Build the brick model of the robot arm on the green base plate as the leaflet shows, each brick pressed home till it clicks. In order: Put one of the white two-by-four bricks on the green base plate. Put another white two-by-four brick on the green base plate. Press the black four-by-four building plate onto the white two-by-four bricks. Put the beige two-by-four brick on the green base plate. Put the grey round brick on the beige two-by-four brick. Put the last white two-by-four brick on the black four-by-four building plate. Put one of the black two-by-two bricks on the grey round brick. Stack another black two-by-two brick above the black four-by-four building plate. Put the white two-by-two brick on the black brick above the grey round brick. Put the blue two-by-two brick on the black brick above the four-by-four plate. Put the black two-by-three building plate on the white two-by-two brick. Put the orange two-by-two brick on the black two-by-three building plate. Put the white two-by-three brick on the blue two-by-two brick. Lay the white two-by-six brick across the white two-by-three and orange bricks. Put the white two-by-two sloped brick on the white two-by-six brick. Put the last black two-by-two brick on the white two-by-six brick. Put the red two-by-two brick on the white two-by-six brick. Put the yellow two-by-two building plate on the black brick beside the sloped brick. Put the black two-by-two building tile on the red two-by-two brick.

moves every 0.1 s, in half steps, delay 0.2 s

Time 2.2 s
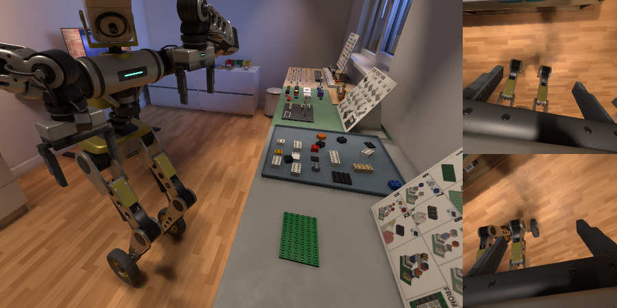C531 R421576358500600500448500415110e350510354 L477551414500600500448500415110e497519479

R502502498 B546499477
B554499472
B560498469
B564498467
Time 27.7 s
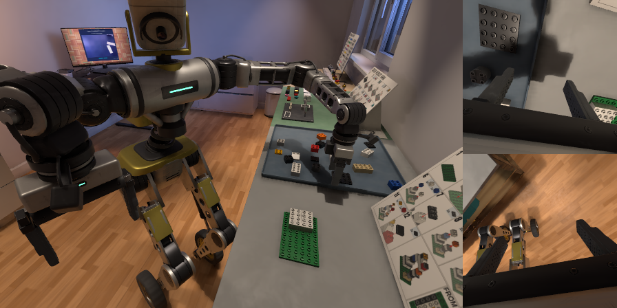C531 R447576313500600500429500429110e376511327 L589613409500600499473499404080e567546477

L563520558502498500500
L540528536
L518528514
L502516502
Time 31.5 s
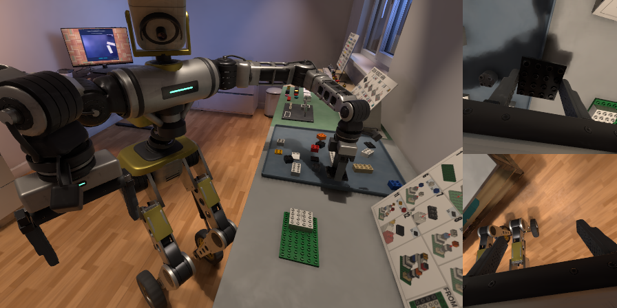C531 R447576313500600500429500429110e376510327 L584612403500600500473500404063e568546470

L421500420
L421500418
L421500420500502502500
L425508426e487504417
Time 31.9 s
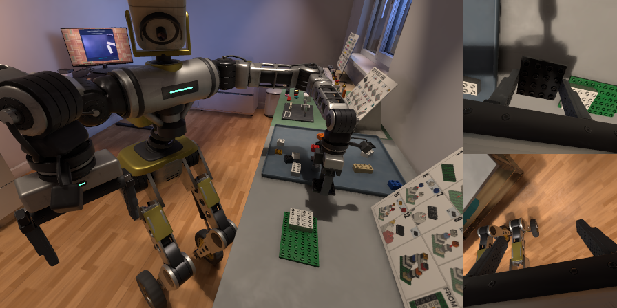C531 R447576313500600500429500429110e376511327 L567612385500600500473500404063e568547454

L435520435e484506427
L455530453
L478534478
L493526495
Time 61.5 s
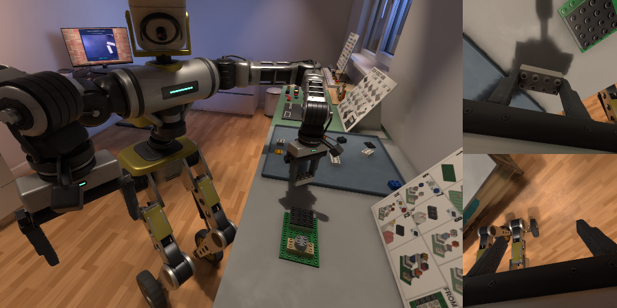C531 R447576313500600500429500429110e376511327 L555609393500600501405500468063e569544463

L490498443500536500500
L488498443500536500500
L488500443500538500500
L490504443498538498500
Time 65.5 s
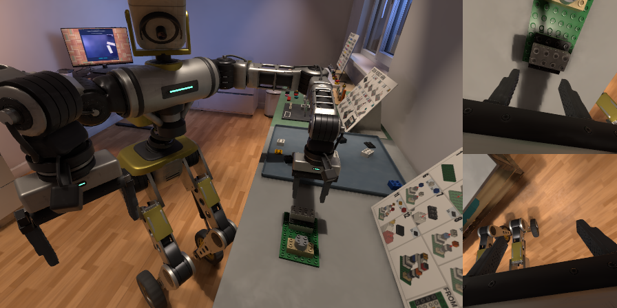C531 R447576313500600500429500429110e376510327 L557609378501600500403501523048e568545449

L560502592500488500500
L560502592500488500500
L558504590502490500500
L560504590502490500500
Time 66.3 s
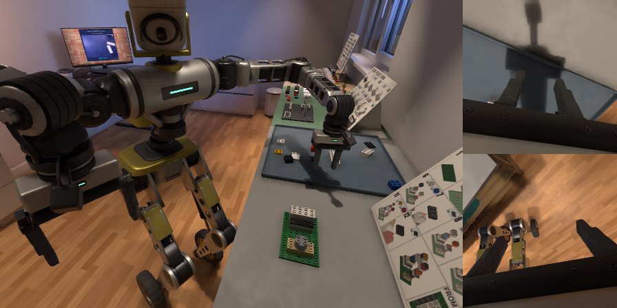C531 R447576313500600500429500429110e376511327 L583611418500600500400500506048e563544487

L560506592502490500500
L560504590502488500500
L560502590500488498500
L560502590500490498500
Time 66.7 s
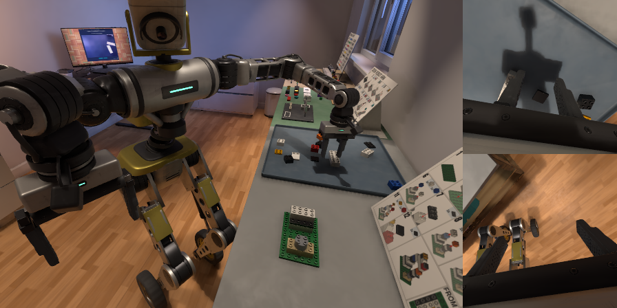C531 R447576313500600500429500429110e376510327 L596611438499600500400499498048e558544498

L560502592500490500500
L560504592500488500500
L560504592502488500500
L560502590502488500500
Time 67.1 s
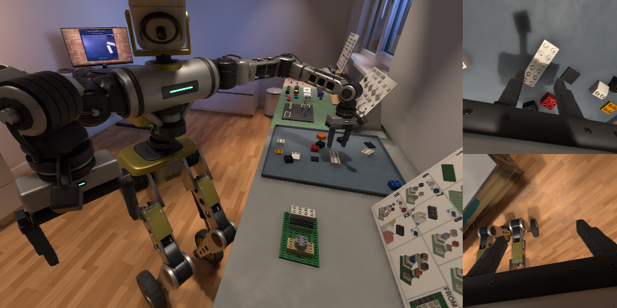C531 R447576313500600500429500429110e376510327 L609612458500600499401499490048e554544504

L560502590500490498500
L558504592500490498500
L558506590502488500500
L557514582502490500500
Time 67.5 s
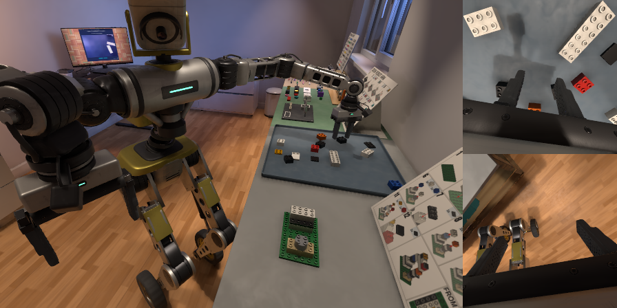C531 R447576313500600500429500429110e376510327 L621613478500600499402500482048e555545503

L550522571500490498500e533510450
L531528545
L516528518502496498500
L505520506
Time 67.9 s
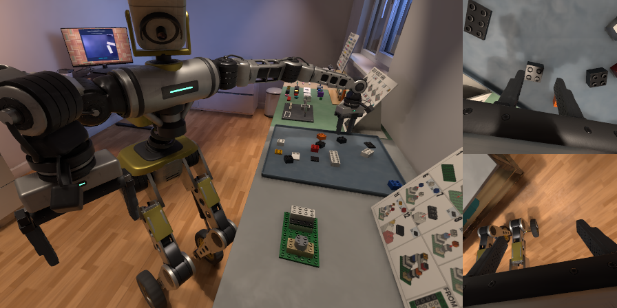C531 R447576313500600500429500429110e376511327 L631617493500600499403500475048e560547494

hold
hold
L500500498
hold
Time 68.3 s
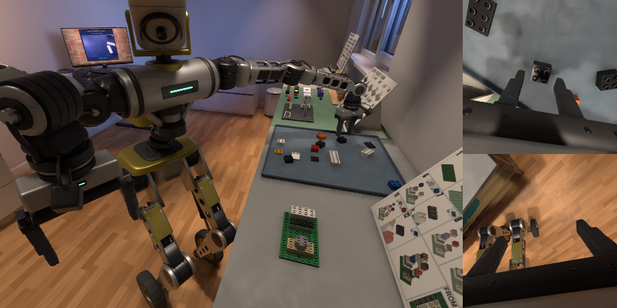C531 R447576313500600500429500429110e376510327 L631619494500600500403500474048e561549492

hold
L500520500
L500536498500502500500
L500534498
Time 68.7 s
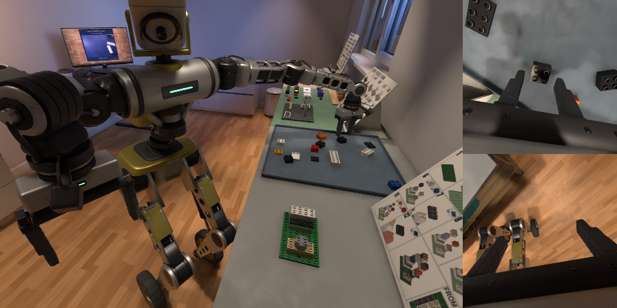C531 R446576313500600500429500429110e376510327 L631621494500600500403500474048e561549491

L500520500
L500510500
hold
hold
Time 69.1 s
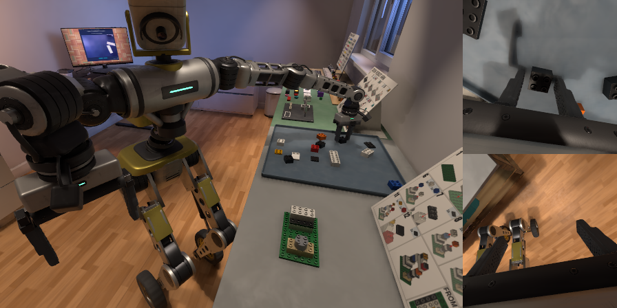C531 R447576313500600500429500429110e376510327 L631626494500600500403500475048e562552489

L500500500500500500472
hold
hold
hold
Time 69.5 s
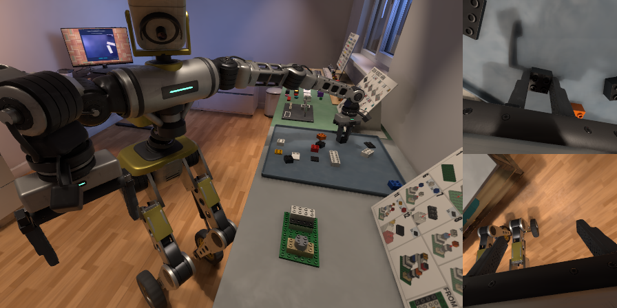C531 R447576313500600500429500429110e376511327 L631626494500600500403500475031e562552489

L500496498
L500484500
L500470500
L500458500
L500454500
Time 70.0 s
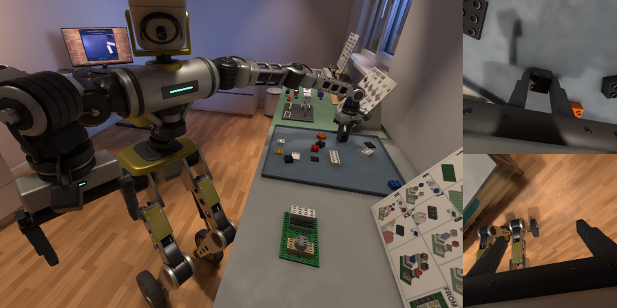C531 R447576313500600500429500429110e376510327 L631623493500600500403500475031e561550491

L500470500
hold
hold
hold
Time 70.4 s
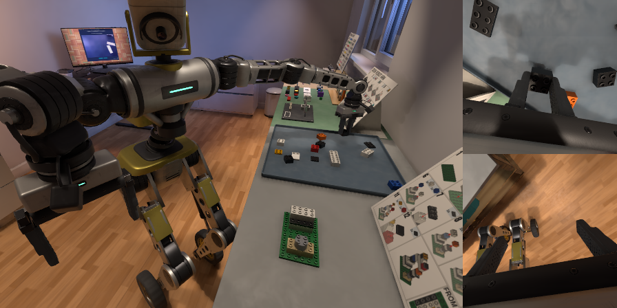C531 R447576313500600500429500429110e376510327 L631616493500600500403500475031e561548493

L491480487500502500500
L480464468500504500500
L463468440500506500500
L448484415498508500500
L441492404498510500500
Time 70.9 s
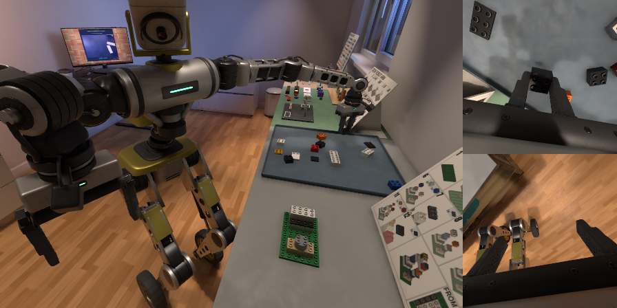C531 R447576313500600500429500429110e376510327 L629612489500600500403501477031e557545499

L441494402500510502500
L441496402500510502500
L441498402500510502500
L441498402498510502500
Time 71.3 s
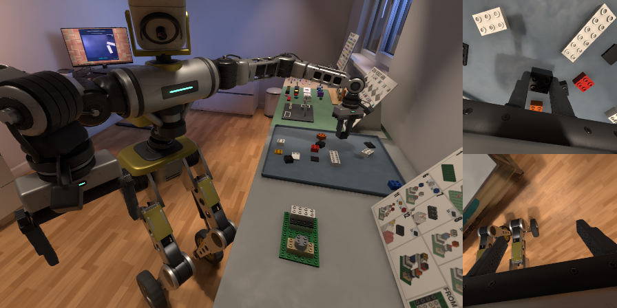C531 R447576313500600500429500429110e376510327 L617610468501600501401501484031e554544503

L441498402498510502500e514494480
L441498404500510500500e519494474
L443496402500510500500e522496465
L443496402500510500500e526498459
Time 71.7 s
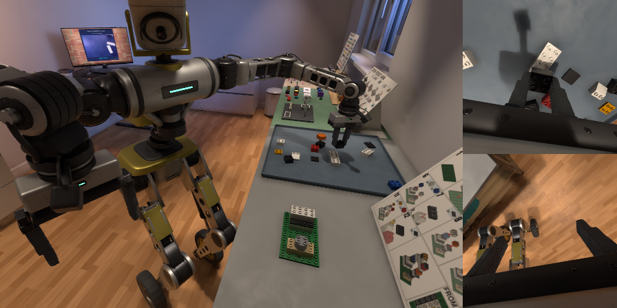C531 R447576313500600500429500429110e377510326 L604609447500600500400500491031e557544499

L441496404498510502500e527498451
L441498404498510502500e526500447
L441496404500510500500e525498439
L441496404500510500500e525498431
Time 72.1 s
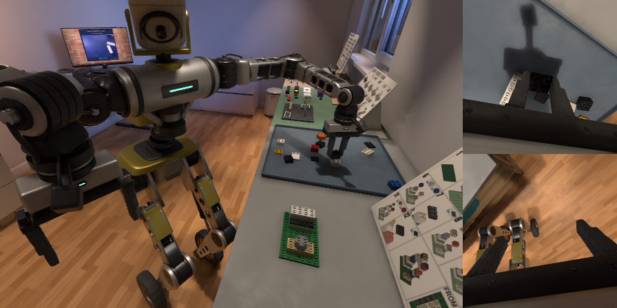C531 R447576313500600500429500429110e376510327 L592608426500600500400500499031e563543489

L443496404500510500500e522498423
L443498402498510500500e517496420
L443496402498510500500
L441496404500510500500
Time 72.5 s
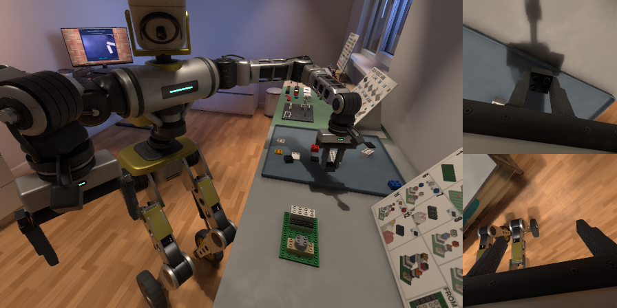C531 R447576313500600500429500429110e376510327 L579608405500600501400500506031e567543473

L441496404500510500500
L441496404498510500500
L441496404498510500500e487496403
L441498404500510500500e481494399
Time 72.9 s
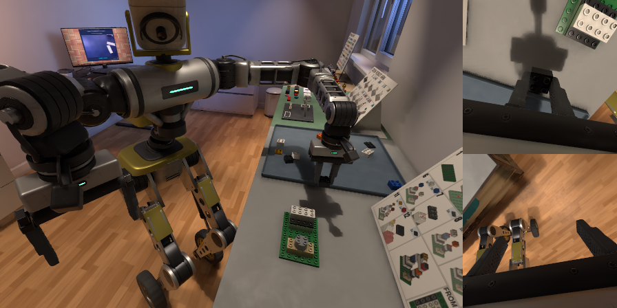C531 R447576313500600500429500429110e376510327 L567607384500600500401500514031e568543452

L443496402500510500500
L443496402498510500500
L443498406498510500500
L449512417500510500500
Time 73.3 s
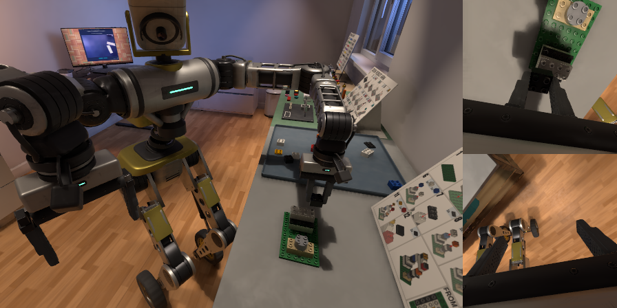C531 R447576313500600500429500429110e376511327 L554606362500600501402500521031e563543430

L458524430500508500500
L475532458498506500500e471512457
Re500500500 L492532485
L500522498
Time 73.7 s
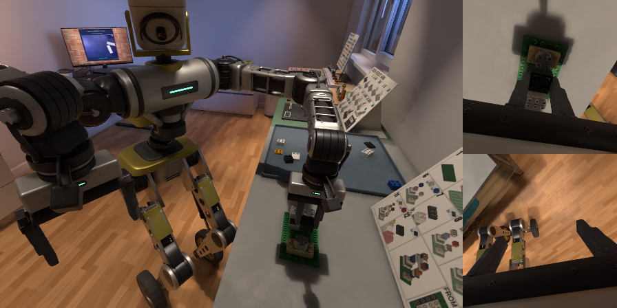C531 R447576313500600500429500429110e377510326 L544609345500600501404499527031e554546415

hold
hold
hold
L502506502
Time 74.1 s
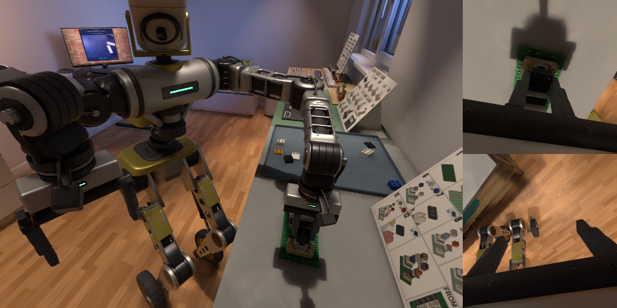C531 R447576313500600500429500429110e376511327 L544613345500600500404500528031e554548415

L500512502
L500512502
L500510500
L500510500
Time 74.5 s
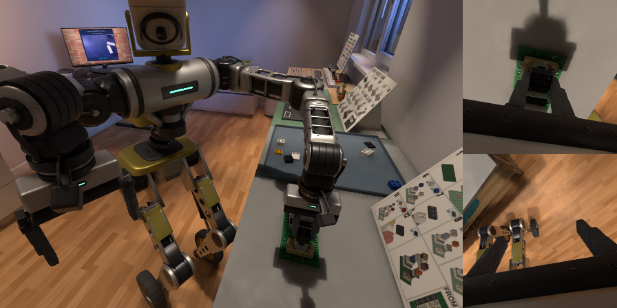C531 R447576313500600500429500429110e376511327 L544614345500600500404500528031e554549416

L500516500
L500520500
L500526500502500500500
hold
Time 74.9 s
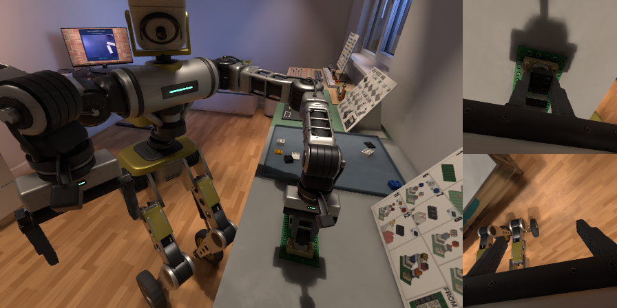C531 R446576313500600500429500429110e376510327 L544615345500600499404500528031e554549416

hold
L500514500e497498494
L500502500
L500498500
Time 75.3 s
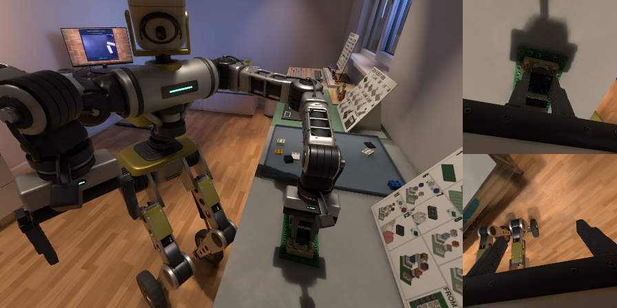C531 R446576313500600500429500429110e376510327 L544615345500600500404500528031e554549415

L500496498
L500498498
L500504500
L500512500
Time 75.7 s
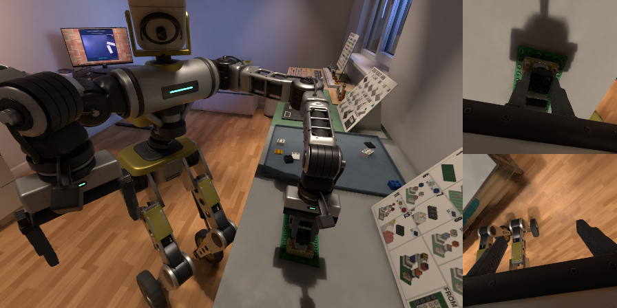C531 R447576313500600500429500429110e376510327 L544615345500600500404500528031e554548415

L500516500
L500518500
L500522500
hold
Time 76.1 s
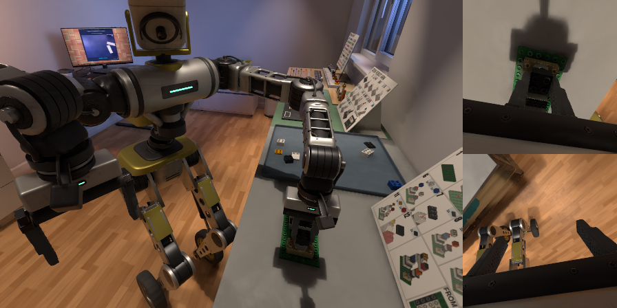C531 R446576313500600500429500429110e376510327 L544616345500600500404500528031e554549415

hold
hold
L500510500
L500502500
L500500500
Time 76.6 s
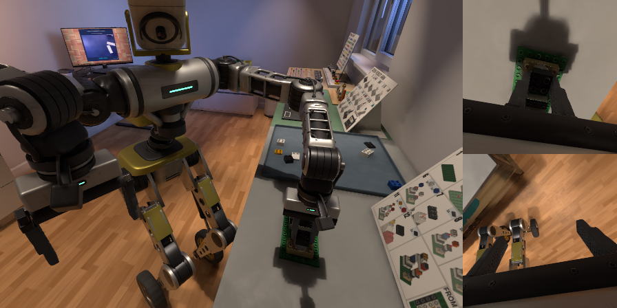C531 R446576313500600500429500429110e376510327 L544616345500600500404500528031e554549415

L500500500500500500514
L500500500500500500512
hold
hold
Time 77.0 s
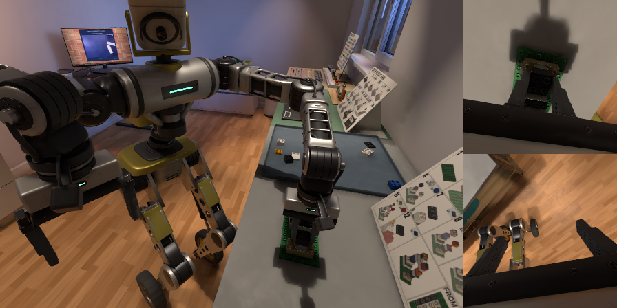C531 R447576313500600500429500429110e376510327 L544616345500600500404500528043e554549415

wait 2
L500474502500502500500
L501452510500504500500
L506452538500514500500
L512470571500524500505
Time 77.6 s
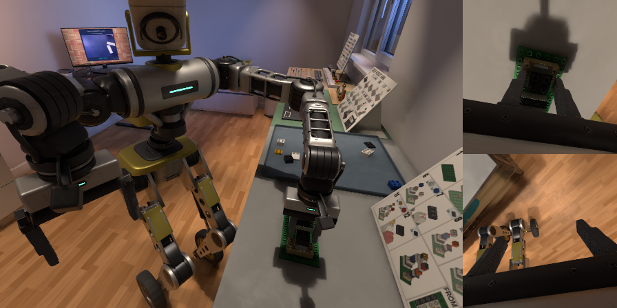C531 R447576313500600500429500429110e376510327 L544612345500600500404500529043e555546416

L516488595500530500500e548484585
L516502607502534500500e545490596
L516508611502536502500e539496602
L516510613502536502500e532502607
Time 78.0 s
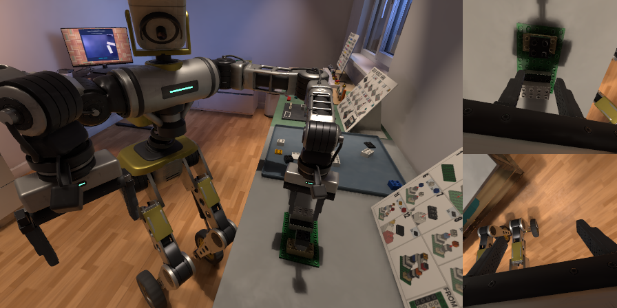C531 R447576313500600500429500429110e376510326 L546607361501600500411501546048e564543433

L518508613500534500500e520496610
L518510613500534500500
L518508613502536502500
L516508613502536502500
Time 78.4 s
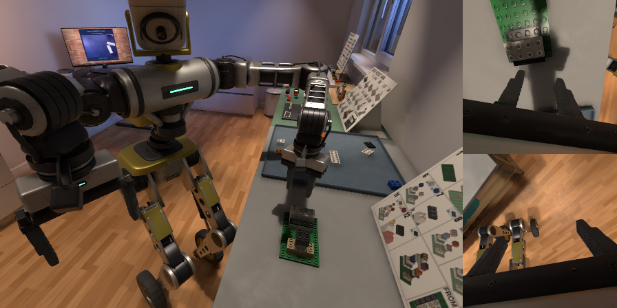C531 R447576313500600500429500429110e376510327 L550609385501600499426501567048e569543457

L516508613502536500500
L516510613502536500500
L516510613502534500500
L518508613500534500500
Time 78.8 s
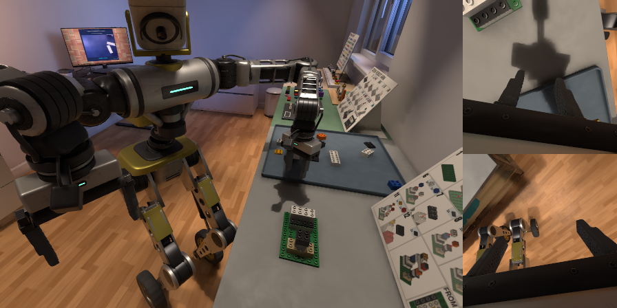C531 R447576313500600500429500429110e376510327 L553610410500600500447501585048e565544483

L518506611500534500500
L518508611502536500500
L515518603502534500500
L514528591502530500500
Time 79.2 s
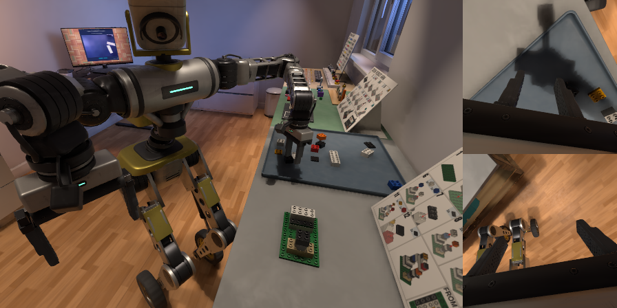C531 R447576313500600500429500429110e376510327 L557612434500600499470501595048e551544508

L511532559500522500500
L505530526500512500500
L503518506
L500508502
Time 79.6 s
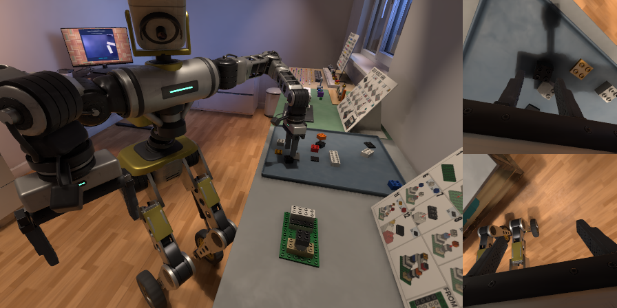C531 R447576313500600500429500429110e376510327 L559618450500600499489501599048e541544517

hold
hold
L500518498
L500534500500502500500
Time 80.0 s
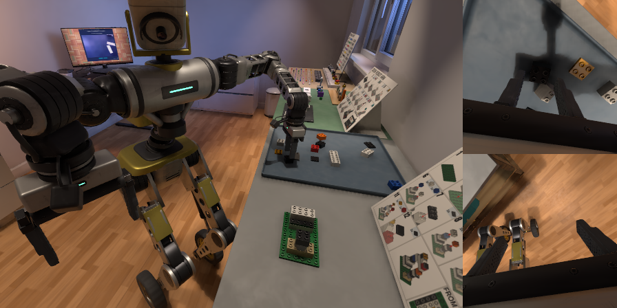C531 R447576313500600500429500429110e376510327 L559619451500600500490500599048e541544517

L500532500
L500520500
hold
L500502500
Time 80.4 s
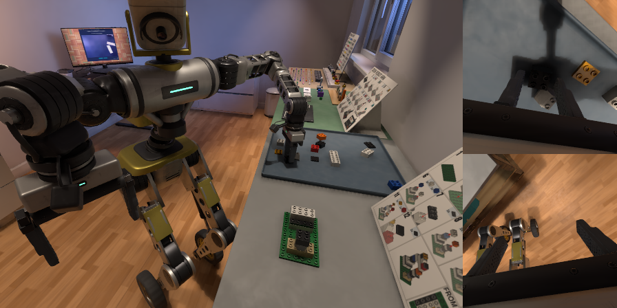C531 R447576313500600500429500429110e376510327 L559625450500600500491500600048e543544516

L500500500500500500472
hold
hold
hold
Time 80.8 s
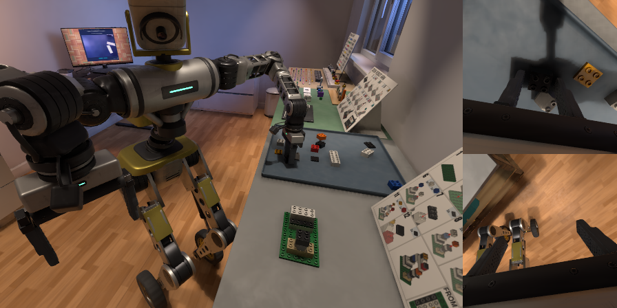C531 R447576313500600500429500429110e376510327 L559626450500600500490500600031e543544516

L500498500
L500486500
L500470500e489504507
L500458500e485504510
L500454502e485502512
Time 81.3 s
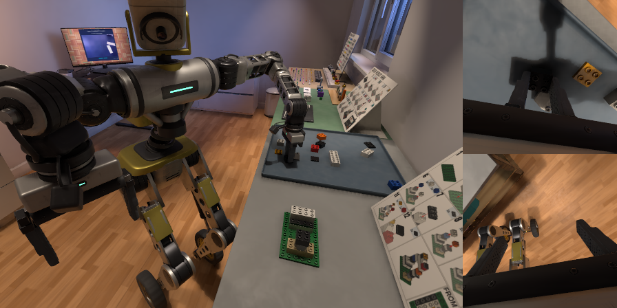C531 R447576313500600500429500429110e376511327 L559624450500600500490500600031e542544517

L500470500e492500503
Le498502500
hold
hold
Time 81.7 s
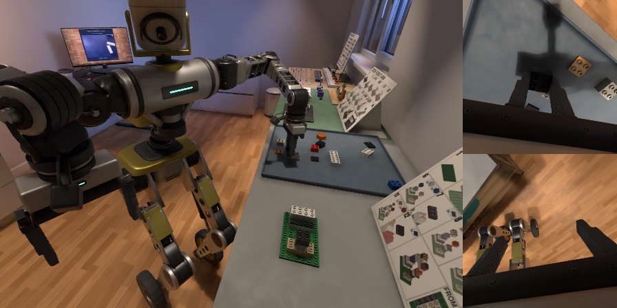C531 R447576313500600500429500429110e376510327 L559616450500600500491500600031e540545518

L498480484500502500500
L496462464500506500500
L493466432500510500500
L490478407500512500500
